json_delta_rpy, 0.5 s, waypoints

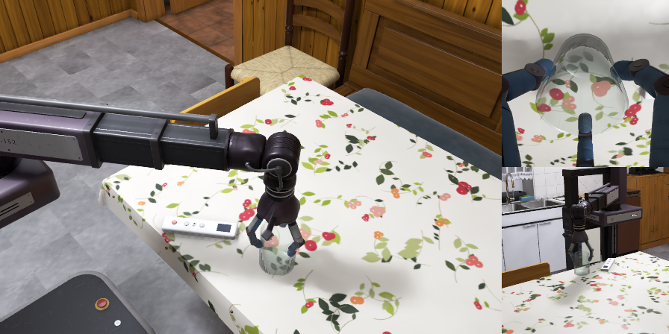R 449 -520 895, 0 0 -100, 0 100 0, 73, tips 0 -43 146, 33 20 146, -45 26 146. Camera -97 -1016 1773, 51 54 -67, 73 -68 0

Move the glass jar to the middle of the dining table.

{"arm": {"position": {"x": 180.2, "y": -84.1, "z": 0.4}, "grip": 0.41, "thumb": {"thumb_x": 0.0, "thumb_y": 29.4, "thumb_z": -9.3}, "index": {"index_x": -35.2, "index_y": -20.9, "index_z": -18.0}, "middle": {"middle_x": 39.6, "middle_y": -22.3, "middle_z": -13.2}}}
